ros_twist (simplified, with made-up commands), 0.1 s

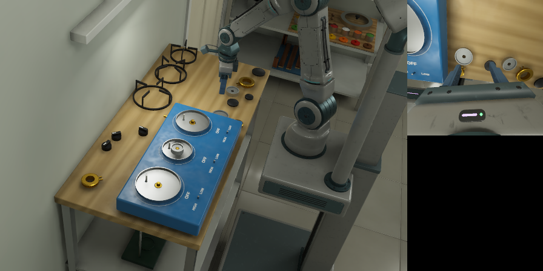R 413 -139 131, 0 0 -100, 25 -97 0, 67. Base. Camera 143 1412 1246, 15 -74 -66, -95 -29 11

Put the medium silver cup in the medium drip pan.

twist: {linear: {x: -0.043, y: -0.283, z: -0.089}, angular: {x: 0.00, y: 0.00, z: 0.00}}
gripper: {position: 0.067}
cmd_vel: {linear: {x: 0.000, y: 0.000}, angular: {z: 0.00}}
